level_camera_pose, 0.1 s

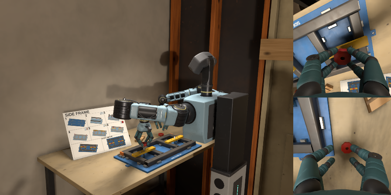R 122 603 1902, 1 100 -1, -70 1 71, 39, tips 18 -28 131, 19 27 131, -19 27 131, -19 -27 131. L -12 576 1502, -1 100 -1, -91 -1 -41, 20, tips 19 18 130, 19 -18 130, -19 -17 130, -19 19 130. Base. Camera 1531, 0 19 98, 100 -1 0
R530651726501600499430501571039t500500500i500500500m500500500r500500500 L497644625499600499409499459020t500500500i500500500m500500500r500500500 B500500500

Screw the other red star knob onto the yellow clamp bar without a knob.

R529652729501600500430500571039i500499500m500499500r500501500 L498644626499600500409499459005t500479491i500534480m500534481r500465480
